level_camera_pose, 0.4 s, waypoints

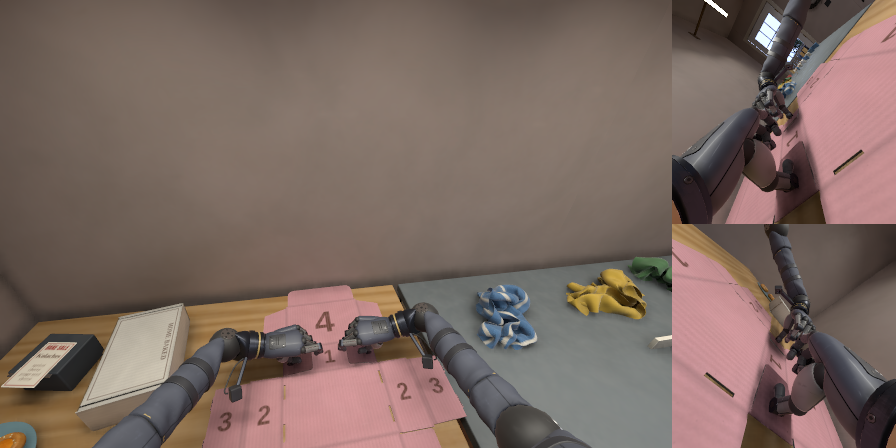R 37 662 463, -55 83 12, -82 -51 -26, 26, tips 17 18 106, 16 75 107, 7 44 75, -10 40 66, -21 39 60. L -70 663 445, 49 82 29, -86 51 -1, 26, tips 17 -19 106, 16 -75 107, 6 -44 75, -10 -40 66, -21 -39 60. Base. Head -12 30. Camera 687, 0 50 87, 100 0 0
R509666366445583512418449474026t500500500i500500500m500500500r500500500l500500500 L483666361549582529414551499026t500500500i500500500m500500500r500500500l500500500 B500500500 E500500

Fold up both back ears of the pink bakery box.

R511656365446584511417450476026t501500500 L481656360547584527413550497026t502500500i500501500
